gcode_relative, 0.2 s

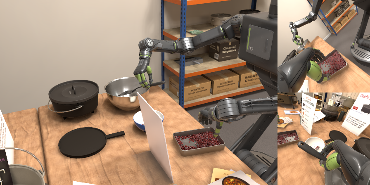R 620 -177 933, -19 35 -92, 86 50 1, 14, tips 15 32 124, 24 61 125, 6 60 125, -10 43 56, -22 42 51. L 518 242 891, -3 -20 -98, 23 95 -20, 56, tips 15 -11 124, 21 -82 125, 4 -82 125, -13 -82 122, -27 -84 109. Camera 1132 1054 1558, -31 -84 -45, -93 37 -5

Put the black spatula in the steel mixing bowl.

T1 G91 G1 X5.1 Y-8.1 Z-10.9 A4.2 B2.3 C0.2 S0.0
T2 G91 G1 X0.0 Y0.0 Z0.0 A0.0 B0.0 C0.0 S55.7
